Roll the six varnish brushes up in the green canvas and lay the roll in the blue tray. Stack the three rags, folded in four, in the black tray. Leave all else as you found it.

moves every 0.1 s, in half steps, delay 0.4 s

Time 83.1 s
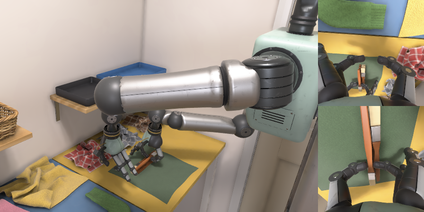C524 R505680504491599507416488554012t500483629i523582643m500513630r477582643e601626498 L469666467500600500416500555026t500523629i523397629m500480630r477400631e481562403

Rt500502499m500497499
Rt500501500m500499500
Rt500499500m500501500
hold
Rt500498500m500501500
Rt500498500
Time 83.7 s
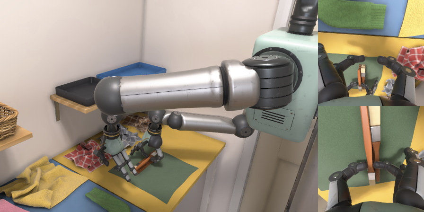C524 R505680504491599507416488554013t500483629i523582643m500513631r477582643e601626498 L469666467500600500416500555026t500523629i523397629m500480630r477400631e481562403

Rt500495500m500504500
Rt500497500i500505497m500505500r500505497
Rt500498500i500512493r500512492
Ri500516490r500513491
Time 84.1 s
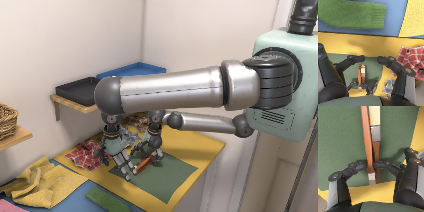C524 R505680504491599507416488554016t500481629i523582643m500515631r477582643e601626498 L469666467500600500416500555026t500523629i523397629m500480630r477400631e481562403

Ri500514491r500513491
Ri500509493r500510493
Rt500501500i500506495r500507495
Rr500504497
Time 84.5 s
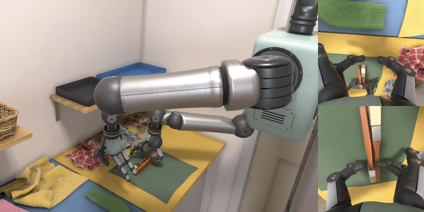C524 R505680504491599507416488554023t500478629i523589639m500519631r477589639e601626498 L469666467500600500416500555026t500523629i523397629m500480630r477400631e481562403

hold
Rr500501499
hold
hold
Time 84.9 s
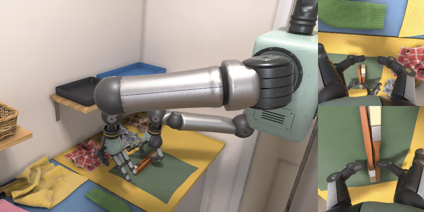C524 R505680504491599507416488554023t500478629i523601631m500519631r477601630e601626498 L469666467500600500416500555026t500523629i523397629m500480630r477400631e481562403

R503494499 L504498502499502502500
R503486499r500502498 L503498504499508502500
R502476501 L503498506499514502500
R502468501500502500500 L504496509501520503500
R503466504499506502500 L506496510501524503500e500490513
R502470508497512501500 L503498511501528503500
